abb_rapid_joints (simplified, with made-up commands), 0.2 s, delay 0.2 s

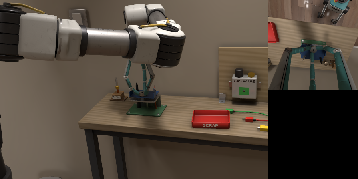R joints 71 39 -70 82 -106 95 139, 584 -169 94, 1 0 -100, 17 99 0, 19, tips 0 -15 199, 14 11 199, -15 4 199. Torso joints 420. Base. Camera -429 -867 597, 75 55 -37, 55 -83 -10
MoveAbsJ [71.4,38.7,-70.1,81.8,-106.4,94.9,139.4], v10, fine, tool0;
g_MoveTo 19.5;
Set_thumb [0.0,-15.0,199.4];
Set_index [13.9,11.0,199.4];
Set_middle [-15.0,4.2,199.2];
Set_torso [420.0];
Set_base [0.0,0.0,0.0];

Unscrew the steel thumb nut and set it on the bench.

MoveAbsJ [74.0,39.0,-74.0,81.7,-104.2,93.1,78.4], v80, fine, tool0;
g_MoveTo 3.8;
Set_thumb [0.0,-1.6,195.1];
Set_index [-1.0,-3.3,192.4];
Set_middle [5.5,1.0,192.2];
Set_base [0.1,0.0,0.0];
